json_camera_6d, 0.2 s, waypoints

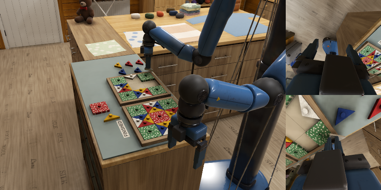R 30 -172 1493, -2 84 55, 5 -54 84, 12. L 124 174 769, -2 84 54, -62 -43 66, 94. Base. Camera 1610, 2 -84 -54
{"right": {"position": [0.030, -0.172, 1.493], "rotation": [-0.999, -0.039, 0.033, 0.049, -0.544, 0.838], "gripper": 0.012}, "left": {"position": [0.124, 0.174, 0.769], "rotation": [-0.785, 0.322, -0.529, -0.619, -0.429, 0.658], "gripper": 0.094}, "base": [0.000, 0.000, 0.000]}

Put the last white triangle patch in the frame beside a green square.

{"right": {"position": [0.047, -0.144, 1.451], "rotation": [-0.999, -0.039, 0.033, 0.049, -0.542, 0.839], "gripper": 0.000}, "left": {"position": [0.124, 0.174, 0.769], "rotation": [-0.785, 0.322, -0.529, -0.619, -0.430, 0.657], "gripper": 0.094}, "base": [0.000, 0.000, 0.000]}
